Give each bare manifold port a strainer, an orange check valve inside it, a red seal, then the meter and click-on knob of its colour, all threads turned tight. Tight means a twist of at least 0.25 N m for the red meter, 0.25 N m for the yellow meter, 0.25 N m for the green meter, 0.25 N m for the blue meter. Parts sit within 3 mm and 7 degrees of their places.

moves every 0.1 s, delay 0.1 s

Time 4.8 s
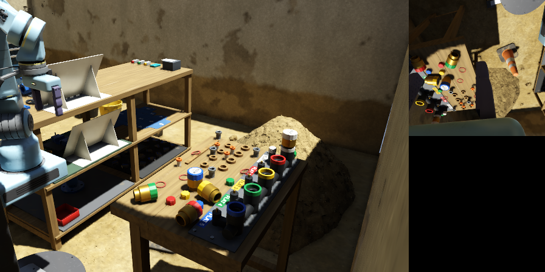C524 R390580461500600501414499551072e332523518

hold
R500497500
R500491500e500491500
R500482500e500482500
R500476500e500478500
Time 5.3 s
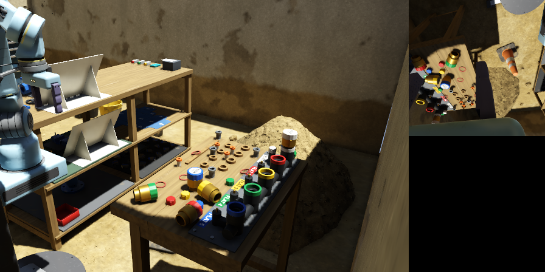C524 R390577461500600501414499551072e332522518

R500475500e500479500
R500478500e500480500
R500480500e500480500
R500484500e500480500
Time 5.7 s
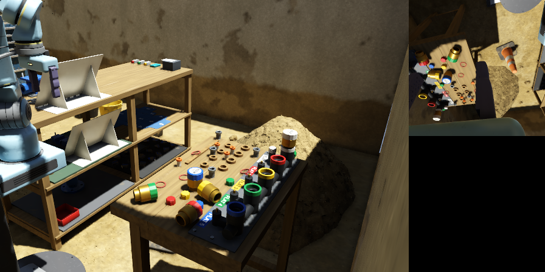C524 R390567461500600501414499551072e332513518

R500490500e500484499
Re500493500
hold
hold
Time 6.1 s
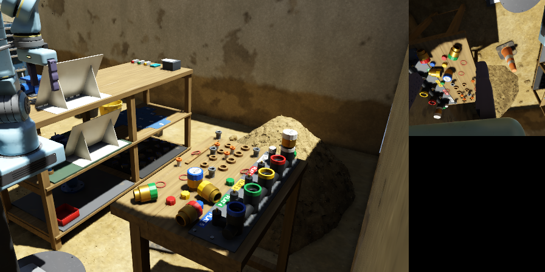C524 R390564461500600501414499551072e332506518

hold
R500500500
B500499497
B500497488
B500494477
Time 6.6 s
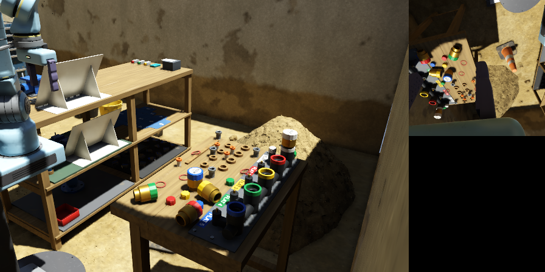C524 R389564460500600501414499551072e332507518

B500491465
B501488454
B501486445
B501484438
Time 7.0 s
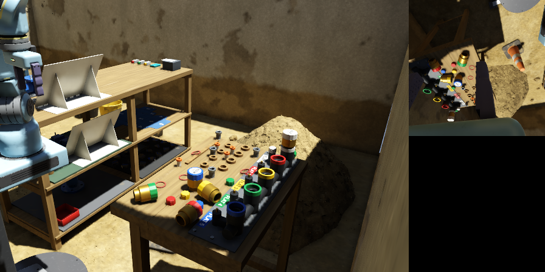C524 R385564450500600501421499561072e335507514

B503482431
B504481427
B505481424
B507481423
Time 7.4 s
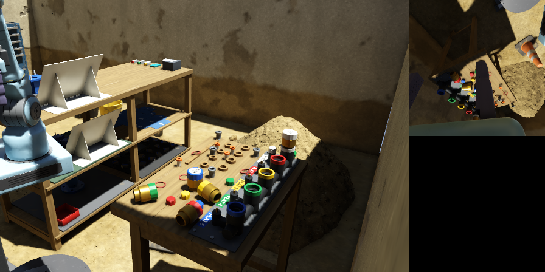C524 R375563433500600501435499576072e339507507

B507481424
B508482426
B509484430
B509486436
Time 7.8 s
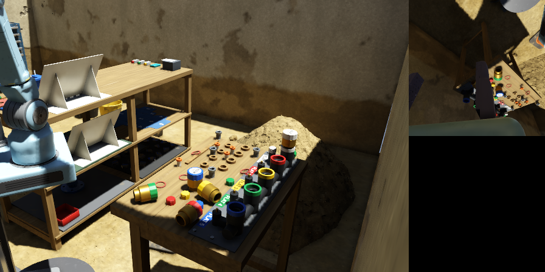C524 R362564419500600501455499589072e344507500

B508488445
B507490453
B505494463
B502498474
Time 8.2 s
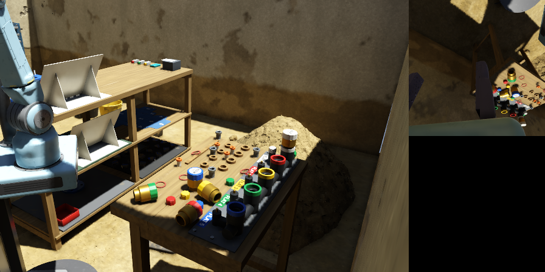C524 R352564413500600501469499595072e347507495

B500500485
hold
hold
hold
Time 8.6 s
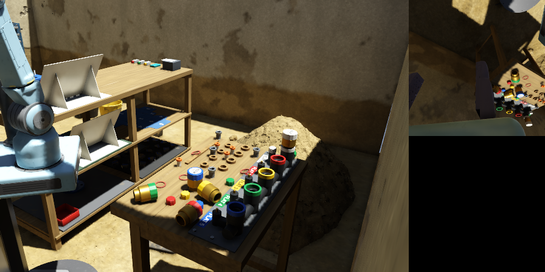C524 R348564413500600501473499596072e346507494

hold
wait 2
R502500500
R504501500
R505502499
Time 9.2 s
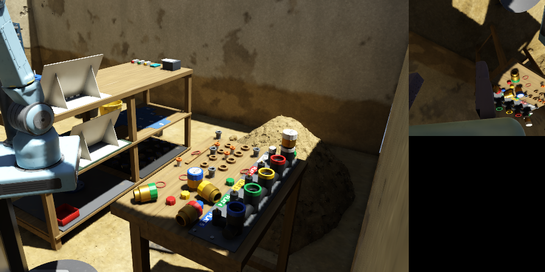C524 R349564413500600501473499596072e347507494

R507502499
R509502499
R511503499500499500500
R513504499
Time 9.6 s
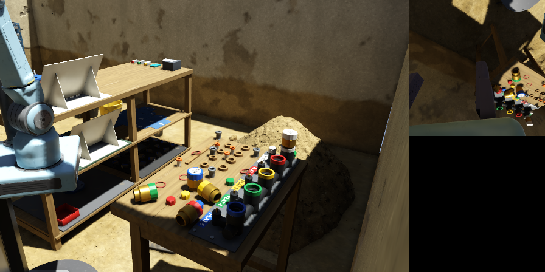C524 R352564412500600501473499596072e347507493

R515504499500499499500
R517504500
R518504500499500499500
R521505500
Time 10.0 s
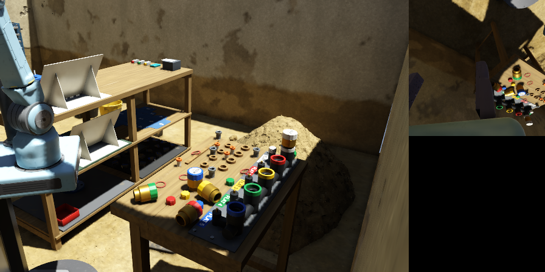C524 R359566412501600501471500596072e348507492

R522505501499499500500
R524506502500499499500
R526506503500499499500
R528507503500499499500
